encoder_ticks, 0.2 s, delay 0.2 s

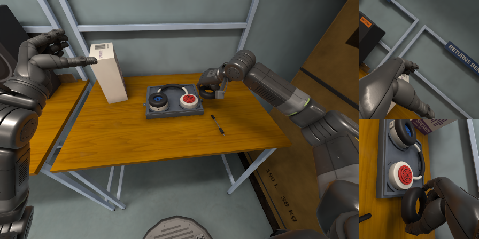R joints 70 51 -54 100 57 -69 -12, 590 -271 112, 32 -33 -89, 71 71 0, 56, tips 15 -1 124, 15 96 125, 7 44 69, -10 41 61, -21 40 55. L joints 42 30 -14 134 12 -61 105, 515 150 355, 66 -75 -1, -72 -63 -31, 96, tips 15 12 123, 21 -106 124, 4 -106 125, -13 -107 122, -28 -104 102. Torso joints 261. Base. Camera 106 -19 489, 66 -16 -74, -22 -98 1
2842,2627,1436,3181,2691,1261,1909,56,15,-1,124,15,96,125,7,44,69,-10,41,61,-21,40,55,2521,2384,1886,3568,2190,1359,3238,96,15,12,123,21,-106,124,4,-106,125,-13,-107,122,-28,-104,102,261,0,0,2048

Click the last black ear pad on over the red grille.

2874,2508,1385,3135,2636,1254,1944,42,15,5,125,15,90,126,7,44,69,-10,41,61,-21,40,55,2521,2384,1886,3569,2190,1359,3238,96,15,12,123,21,-106,124,4,-106,125,-13,-107,122,-28,-104,102,261,0,0,2048
